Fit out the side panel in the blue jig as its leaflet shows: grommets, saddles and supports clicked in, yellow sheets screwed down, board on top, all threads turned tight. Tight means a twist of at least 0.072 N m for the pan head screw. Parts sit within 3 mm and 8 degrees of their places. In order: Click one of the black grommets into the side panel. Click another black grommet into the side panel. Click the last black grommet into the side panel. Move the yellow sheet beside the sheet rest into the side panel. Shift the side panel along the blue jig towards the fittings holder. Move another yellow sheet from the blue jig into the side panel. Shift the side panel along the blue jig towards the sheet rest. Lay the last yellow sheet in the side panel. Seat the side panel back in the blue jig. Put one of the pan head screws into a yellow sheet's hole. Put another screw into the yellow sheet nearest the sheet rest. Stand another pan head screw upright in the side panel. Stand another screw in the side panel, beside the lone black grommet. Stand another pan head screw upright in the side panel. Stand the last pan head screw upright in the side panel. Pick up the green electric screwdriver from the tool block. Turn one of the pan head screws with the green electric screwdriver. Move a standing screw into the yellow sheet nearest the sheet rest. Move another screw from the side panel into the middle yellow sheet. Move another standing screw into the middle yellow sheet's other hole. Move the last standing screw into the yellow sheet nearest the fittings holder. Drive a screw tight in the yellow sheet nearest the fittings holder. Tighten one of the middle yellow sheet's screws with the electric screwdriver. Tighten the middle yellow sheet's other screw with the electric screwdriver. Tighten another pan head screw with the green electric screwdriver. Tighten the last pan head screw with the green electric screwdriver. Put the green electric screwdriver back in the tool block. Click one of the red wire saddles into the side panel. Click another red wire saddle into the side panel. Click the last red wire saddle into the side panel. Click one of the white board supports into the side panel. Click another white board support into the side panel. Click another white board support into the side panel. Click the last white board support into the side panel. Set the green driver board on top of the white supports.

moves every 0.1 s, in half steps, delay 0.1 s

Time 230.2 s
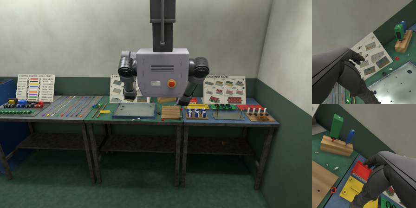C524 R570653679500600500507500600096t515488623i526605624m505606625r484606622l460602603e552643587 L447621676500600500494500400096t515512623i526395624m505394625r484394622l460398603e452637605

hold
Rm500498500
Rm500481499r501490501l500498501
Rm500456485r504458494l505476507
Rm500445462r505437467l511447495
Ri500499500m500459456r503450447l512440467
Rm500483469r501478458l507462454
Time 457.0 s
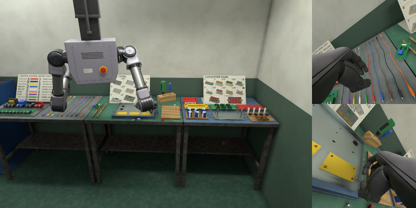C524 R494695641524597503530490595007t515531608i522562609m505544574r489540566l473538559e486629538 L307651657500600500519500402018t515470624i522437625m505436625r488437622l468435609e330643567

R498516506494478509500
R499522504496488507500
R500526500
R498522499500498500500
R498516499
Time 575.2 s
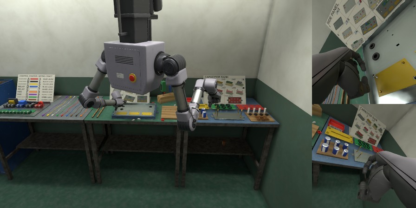C524 R601651573500600500556500583011t515528608i522565609m505543574r489540566l473538559e546643498 L409694657476597509510512401004t515468608i522440609m505457574r489460566l473462560e384631559

L505508497497470503500
L511508499497464505500
L508508500497462505500
L506508500497464505500
L506510500497466505500
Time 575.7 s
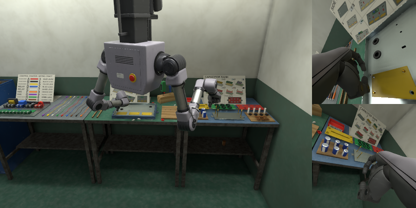C524 R601651573500600500556500583011t515528608i522565609m505543574r489540566l473538559e546643498 L410696656472596499538510408004t515468608i522440609m505457574r489460566l473462560e395637561

L506510500497472503500
L504510499499480502500
L501512498499490502500
L498514499
L500512500
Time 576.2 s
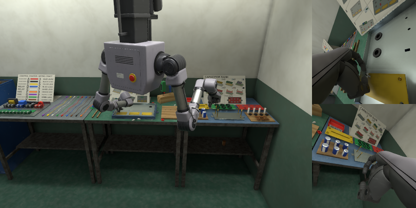C524 R601651573500600500556500583011t515528608i522565609m505543574r489540566l473538559e546643498 L411699656470595491554510417004t515468608i522440609m505457574r489460566l473462560e405641565

L500510500
L502506499
L503502497
L503500495
L504500493
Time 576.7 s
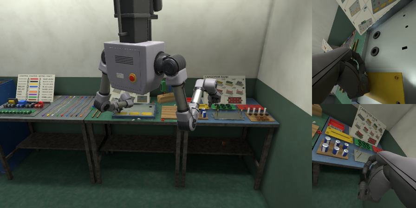C524 R601651573500600500556500583011t515528608i522565609m505543574r489540566l473538559e546643498 L412701655470595492554510417004t515468608i522440609m505457574r489460566l473462560e407641565

L503500495
L503500497
L501500498
hold
L498500501
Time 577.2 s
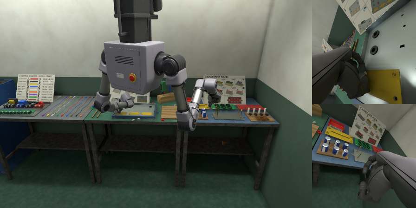C524 R601651573500600500556500583011t515528608i522565609m505543574r489540566l473538559e546643498 L412701654470595491554510417004t515468608i522440609m505457574r489460566l473462560e407642564

L497498505
L498492506
L499484502
L498480499
L492480500
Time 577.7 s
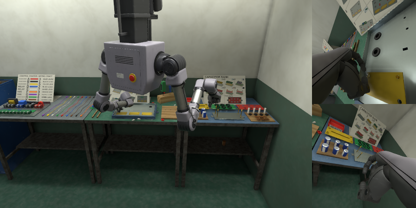C524 R601651573500600500556500583011t515528608i522565609m505543574r489540566l473538559e546643498 L412698655470595492554510417004t515468608i522440609m505457574r489460566l473462560e406641564

L489478501
L487480501
L492488500
L496496501
hold
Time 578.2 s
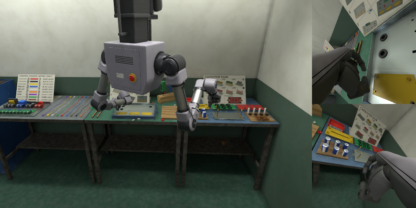C524 R601651573500600500556500583011t515528608i522565609m505543574r489540566l473538559e546643498 L409694655470595492554510417004t515468608i522440609m505457574r489460566l473462560e402640565

L500500500
L500496500
L500480500
L500466500
L500476500
hold
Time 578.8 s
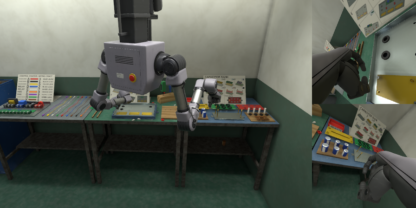C524 R601651573500600500556500583011t515528608i522565609m505543574r489540566l473538559e546643498 L409690655470595492554510417004t515468608i522440609m505457574r489460566l473462560e400639565

hold
B501499500
B504496500
L502500501 B510489500
B518480500
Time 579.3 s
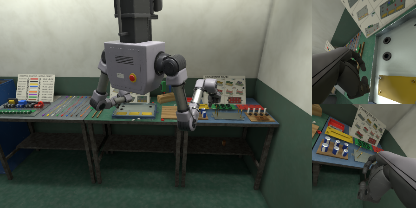C524 R602651573500600500556500583011t515528608i522565609m505543574r489540566l473538559e546643498 L410689655470595491554510417004t515468608i522440609m505457574r489460566l473462560e401639565

B526472500
B532466500
B536461500
B540456500
B543453500
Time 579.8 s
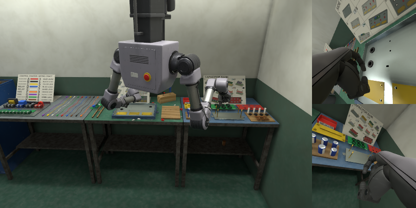C524 R620651576500600500556500583011t515528608i522565609m505543574r489540566l473538559e568643501 L428689658470595492554510417004t515468608i522440609m505457574r489460566l473462560e422639569

B544453500
B545452500
B543454500
B540457500
B535462500
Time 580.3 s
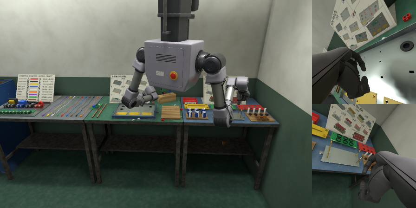C524 R659651583500600500556500583011t515528608i522565609m505543574r489540566l473538559e603643507 L467689664470595492554510417004t515468608i522440609m505457574r489460566l473462560e457639575

B531467500
B525473500
B517481499
B510489500
hold
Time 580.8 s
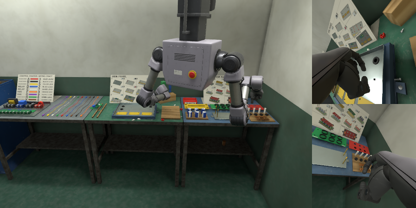C524 R682651586500600500556500583011t515528608i522565609m505543574r489540566l473538559e626643510 L490689668470595492554510417004t515468608i522440609m505457574r489460566l473462560e480639578

hold
hold
hold
hold
hold
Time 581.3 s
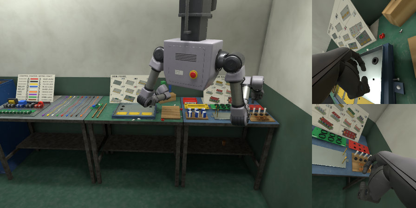C524 R683651586500600500556500583011t515528608i522565609m505543574r489540566l473538559e627643511 L490689668470595491554510417004t515468608i522440609m505457574r489460566l473462560e481639578

hold
L516506535506488493500t500502500i500498500
L533512571510478486500i500497500
L542510585512474485500
L540512583512472485500
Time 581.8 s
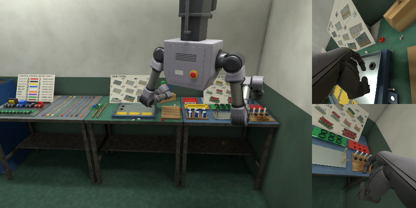C524 R683651586500600500556500583011t515528608i522565609m505543574r489540566l473538559e627643511 L494690675476597493561510422006t515469608i522438609m505457574r489460566l473462560e487640585

L539514580512474485500
L540512583512474485500
L541512581514474485500
L536514576512476485500
L526524552509482490500
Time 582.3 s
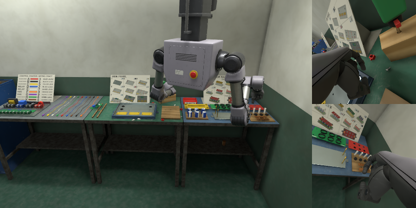C524 R683651586500600500556500583011t515528608i522565609m505543574r489540566l473538559e627643511 L505694696490599499579507439008t515470608i522437609m505457574r489460566l473462560e506638606

L517530531506490493500
L508522510503496497500
hold
hold
hold
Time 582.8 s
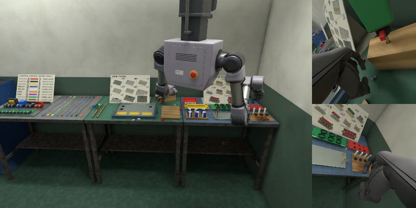C524 R683651586500600500556500583011t515528608i522565609m505543574r489540566l473538559e627643511 L510699707497600504586504450008t515470608i522437609m505457574r489460566l473462560e514635614

hold
hold
L498500501
L497500503
hold
hold
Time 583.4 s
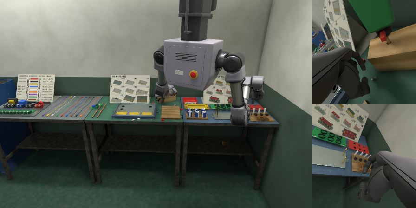C524 R683651586500600500556500583011t515528608i522565609m505543574r489540566l473538559e627643511 L510699707497600504586505449008t515470608i522437609m505457574r489460566l473462560e513635614

hold
L505514503500502500500
L511530505502506501500
L511536505
L504534501
L500526500500500500500
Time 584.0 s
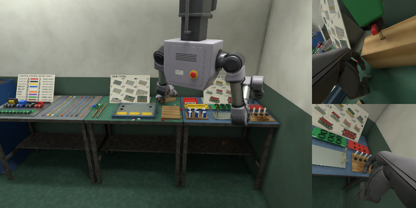C524 R683651586500600500556500583011t515528608i522565609m505543574r489540566l473538559e627643511 L511704708497600505585505447008t515470608i522437609m505457574r489460566l473462560e516634616

L501518498
L501508498
hold
Lt500501501
Lt500498501i500502500
Lt500495501i499505500
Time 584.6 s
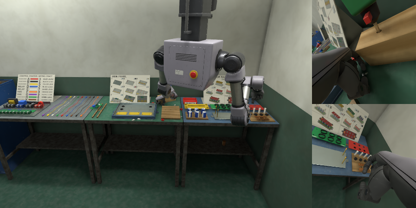C524 R683651586500600500556500583011t515528608i522565609m505543574r489540566l473538559e627643511 L512708708497600505585505447007t515469608i522437609m505457574r489460566l473462560e518633617

hold
Li500505500
Li500505500
Li500505500
Lt501497500i500505500
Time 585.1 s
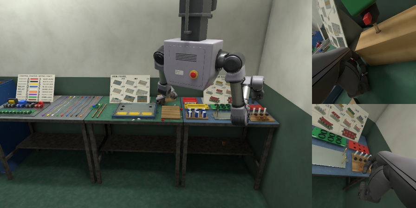C524 R683651586500600500556500583011t515528608i522565609m505543574r489540566l473538559e627643511 L512708708497600505585505447000t515465608i522444610m505457574r489460566l473462560e518633617

Lt500497500i499505500
Lt500501500i500501500
Lt501498499i500502498m500500499r500500499l500500499
Lt501497498i500503497m500500497r500500497l500500497
hold
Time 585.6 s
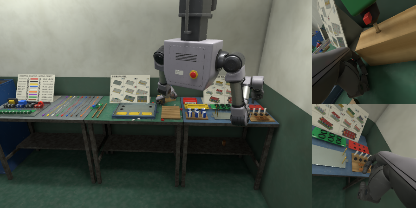C524 R683651586500600500556500583011t515528608i522565609m505543574r489540566l473538559e627643511 L512708708497600505585505447000t515465608i521448609m505457574r489460565l473462559e518633617

Lt501496499i500503499m500500497r500500497l500500497
Lt500497500m500500497r500500497l500500498
Lm500500497l500500498
Lt500496499i500503499m500500497r500500497l500499498
L500494500m500500497r500499498
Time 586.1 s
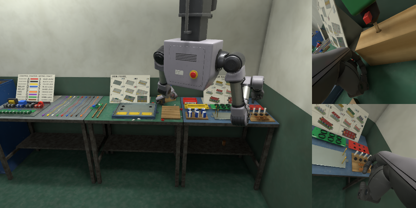C524 R683651586500600500556500583011t515528608i522565609m505543574r489540566l473538559e627643511 L512708708497600505585505447000t516463607i521450608m505457569r489460561l473462555e518633617

L500482500r500499498l500499498
L500466500t501495499i500504498m500499498r500499498
L500460500
L501472498i499505497m500499498r500499498l500499499
hold
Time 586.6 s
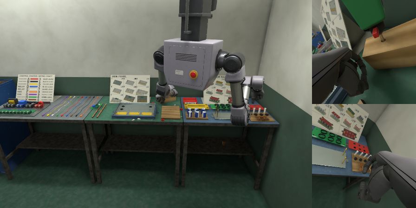C524 R683651586500600500556500583011t515528608i522565609m505543574r489540566l473538559e627643511 L512702708497600505585505447000t515462608i521450609m505456565r488459558l473461553e515634615

L500500500
hold
L503498495500502500500t501496498m500500499r500499499l500499499
L523496467500514500500
L548496436500526500500
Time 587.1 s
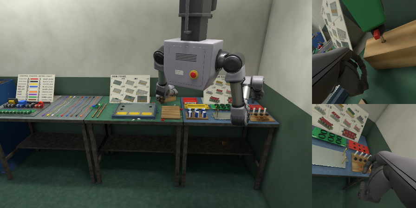C524 R683651587500600500556500583011t515528608i522565609m505543574r489540566l473538559e627643511 L513700707497600505584505445000t515462608i521450609m505455564r488457556l472460551e515635614

L556498422500530500500
L558496422498532499500
L554496429498530499500
L545502439500526500500
L529514460500516500500
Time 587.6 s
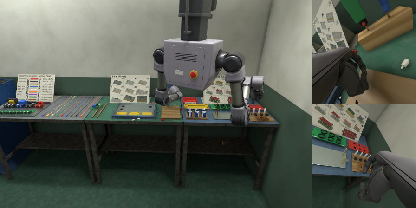C524 R683651586500600500556500583011t515528608i522565609m505543574r489540566l473538559e627643511 L527699687498600505565505424000t515462608i521450609m505455563r488457556l472459551e512643592

L510526486
L502524501
L499518502
hold
L500502500
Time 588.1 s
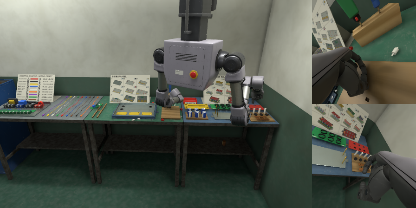C524 R683651586500600500556500583011t515528608i522565609m505543574r489540566l473538559e627643511 L530705683498600505562505421000t515462608i521450609m505455563r488457556l472459551e514644587

hold
hold
Lt501498499i500503499
Lt500500501i500501500
Lt500501500i500499500
hold
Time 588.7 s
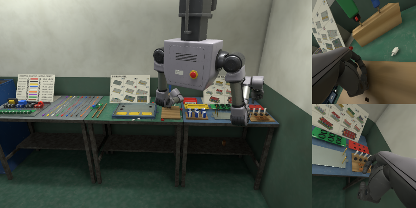C524 R683651586500600500556500583011t515528608i522565609m505543574r489540566l473538559e627643511 L530704684498600505562505421000t515462609i521450610m505455563r488457556l472459551e514644587

Lt500501500i500498500
Lt500502500i500498500
Lt500505500i500495500m500500501
Lt500509500i501490500m500501505r500502505l500502504
Li501490500m500502507r500501505l500501504
Lm500501507r500501505l500501504
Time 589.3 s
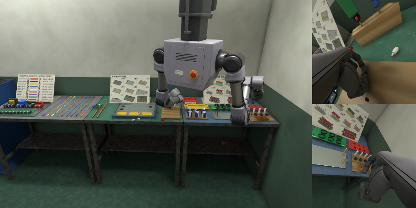C524 R683651586500600500556500583011t515528608i522565609m505543574r489540566l473538559e627643511 L530705683498600505562505421003t515468608i522443609m505456565r488458557l472460552e514644587

Lm500500506r500501505l500501504
Lr500501505l500501504
L501492498500502500500r500501504l500501503
L501480498l500501502
L501472498m500500501
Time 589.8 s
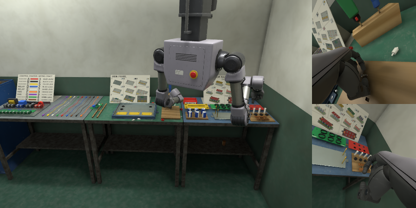C524 R683651586500600500556500583011t515528608i522565609m505543574r489540566l473538559e627643511 L530704683498600505561505421010t515472608i522437609m505457573r489460565l473462559e513644587

L500470500t501499500
L497474497502502492500t501498500
L491484496503508480500t500498500
L487490493505510472500
L486494492506512469500
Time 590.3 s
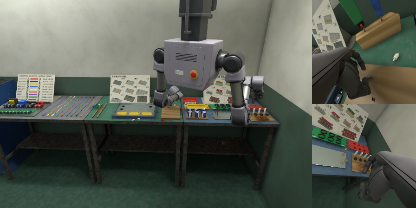C524 R683651586500600500556500583011t515528608i522565609m505543574r489540566l473538559e627643511 L529697683506600506559502419009t516471608i522437609m505457574r489460566l473463560e508644584

L488498491505512466500
L486500490504512468500
L489498493504510476500
L495498497504504486500
hold
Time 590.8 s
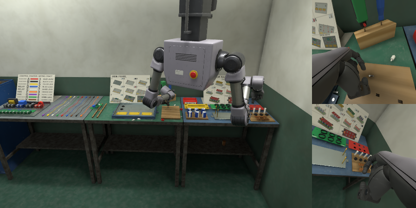C524 R683651586500600500556500583011t515528608i522565609m505543574r489540566l473538559e627643511 L527696681531595508550491414008t515470608i522437609m505457574r489460566l473463560e490642580

hold
hold
L506516510498508501500i500501500
L512532518498514501500t501498499i500503499m500500498r500500499l500500499
L511536515500510500500t500499500i500501500m500499500r500500501l500499500
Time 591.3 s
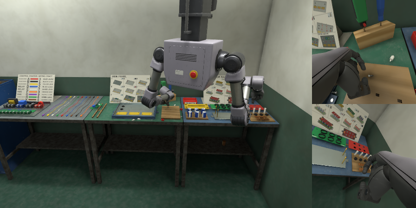C524 R683651586500600500556500583011t515528608i522565609m505543574r489540566l473538559e627643511 L527697681535593508547490412008t515470608i522437609m505457574r489460566l473463560e489642580

L503532505500504500500t500499500i500501500r500501500
L499520498i500499501m500500501r500500501l500500501
hold
hold
hold
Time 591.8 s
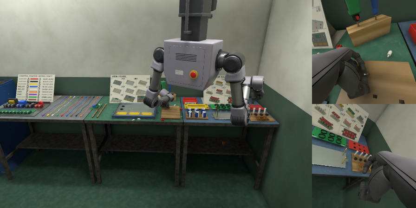C524 R683651586500600500556500583011t515528608i522565609m505543574r489540566l473538559e627643511 L529704683535593506543489410006t515469608i522438610m505456574r489460566l473462560e492642582

L500504500
L500508500
L500506500
hold
L501504498
Lt500499500i500501500
Lt500495500i500504500
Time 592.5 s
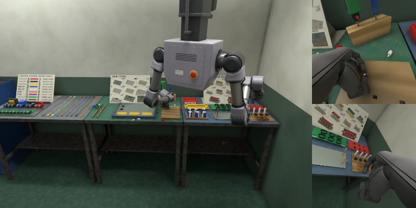C524 R683651587500600500556500583011t515528608i522565609m505543574r489540566l473538559e627643511 L529705683535593506543490410006t515469608i522439609m505456574r489460566l473462560e492642582

hold
Li500504500
Lt500497500i500504500
Li500504500
Lt500497500i500504500
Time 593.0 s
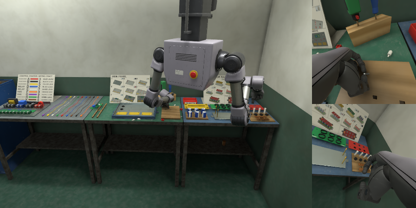C524 R683651586500600500556500583011t515528608i522565609m505543574r489540566l473538559e627643511 L529705683535593506543490410000t516464608i522443609m505456574r489460566l473462560e493642582

Lt500501500i500501500r500500499l500500499
Lt500499499i500501499m500500497r500500497l500500498
Ll500500497
Lt500497499i500502499m500500497r500500497
Lm500500497r500500497l500500498
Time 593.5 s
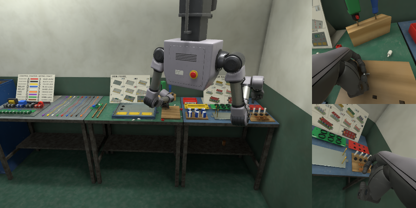C524 R683651586500600500556500583011t515528608i522565609m505543574r489540566l473538559e627643511 L529705683535593506543490410000t516464608i522445609m505456572r489460564l473462558e493642582

hold
L499500498m500500497r500499498l500499498
L500494500
L502484501
L501466502t501499500
